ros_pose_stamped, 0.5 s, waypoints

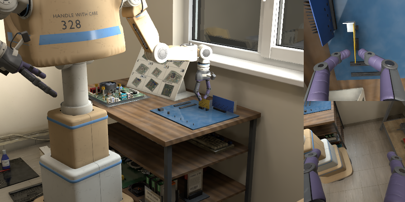R 324 -311 369, 19 74 -65, 93 -35 -12, 126, tips 0 -74 146, 0 74 147. L 122 676 64, 0 0 -100, -18 -98 0, 14, tips 0 15 146, 0 -15 146. Base. Camera 1281 -862 651, -67 68 -30, 71 70 -1
right_pose: {position: {x: 0.3240, y: -0.3113, z: 0.3694}, orientation: {x: -0.760, y: -0.497, z: -0.310, w: 0.281}}
right_gripper: {position: 0.1261}
right_thumb: {thumb_x: 0.0000, thumb_y: -0.0744, thumb_z: 0.1461}
right_index: {index_x: 0.0000, index_y: 0.0736, index_z: 0.1467}
left_pose: {position: {x: 0.1221, y: 0.6765, z: 0.0643}, orientation: {x: 0.996, y: -0.089, z: -0.002, w: 0.000}}
left_gripper: {position: 0.0140}
left_thumb: {thumb_x: 0.0000, thumb_y: 0.0155, thumb_z: 0.1460}
left_index: {index_x: 0.0000, index_y: -0.0151, index_z: 0.1465}
base: {forward: 0.0000, left: 0.0000, turn_left: 0.000}

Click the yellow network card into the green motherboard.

right_pose: {position: {x: 0.3240, y: -0.3113, z: 0.3693}, orientation: {x: -0.760, y: -0.497, z: -0.310, w: 0.282}}
left_pose: {position: {x: 0.1219, y: 0.6766, z: 0.0610}, orientation: {x: 0.996, y: -0.089, z: -0.001, w: -0.001}}
left_gripper: {position: 0.0072}
left_thumb: {thumb_x: 0.0000, thumb_y: 0.0105, thumb_z: 0.1460}
left_index: {index_x: 0.0000, index_y: -0.0101, index_z: 0.1465}
